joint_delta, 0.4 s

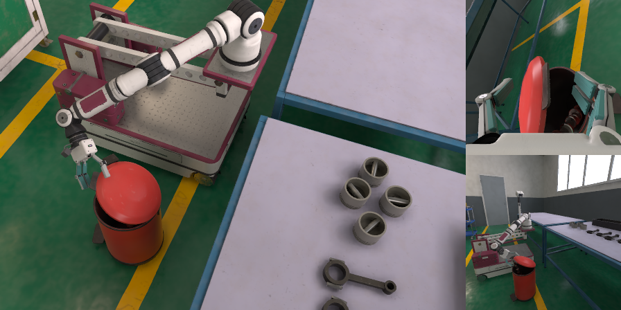R joints 120 96 -41 35 107 88 108, 79 -655 474, 68 -55 -48, -67 -22 -71, 104. Torso joints 124. Camera 698 -1299 1807, -13 57 -81, 94 34 9

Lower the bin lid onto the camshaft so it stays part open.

R533476480525489548485512
